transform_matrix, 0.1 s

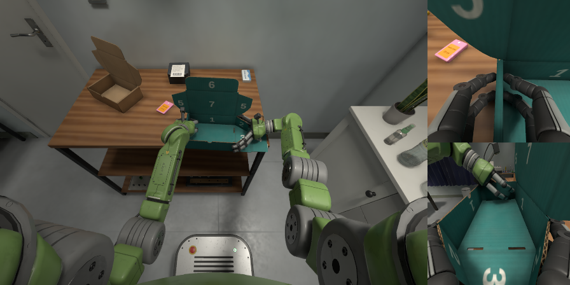R 590 -83 839, 4 96 -27, 100 -4 1, 126, tips 18 -93 133, 18 82 140, -18 80 144, -18 -92 135. L 639 123 838, 77 -3 -63, -6 -100 -3, 8, tips 18 14 145, 18 -11 146, -18 -10 146, -18 15 145. Base. Head 0 56. Camera 104 -1 1477, 56 0 -83, 0 -100 0
right matrix: 0.002 0.999 0.038 0.590 0.273 -0.037 0.961 -0.083 0.962 0.008 -0.273 0.839; gripper: 0.126; thumb: 0.018 -0.093 0.133; index: 0.018 0.082 0.140; middle: -0.018 0.080 0.144; ring: -0.018 -0.092 0.135
left matrix: 0.630 -0.056 0.775 0.639 -0.056 -0.998 -0.026 0.123 0.775 -0.027 -0.632 0.838; gripper: 0.008; thumb: 0.018 0.014 0.145; index: 0.018 -0.011 0.146; middle: -0.018 -0.010 0.146; ring: -0.018 0.015 0.145
base: 0.000 0.000 0.000
head: 0.002 0.980

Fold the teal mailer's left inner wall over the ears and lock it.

right matrix: 0.002 0.999 0.040 0.590 0.273 -0.039 0.961 -0.082 0.962 0.009 -0.273 0.838; thumb: 0.018 -0.092 0.134; middle: -0.018 0.079 0.144; ring: -0.018 -0.090 0.136
left matrix: 0.622 -0.049 0.782 0.638 -0.053 -0.998 -0.020 0.123 0.781 -0.028 -0.624 0.836; gripper: 0.000; thumb: 0.018 0.012 0.144; index: 0.018 -0.008 0.145; middle: -0.018 -0.007 0.145; ring: -0.018 0.013 0.144
head: 0.003 0.980
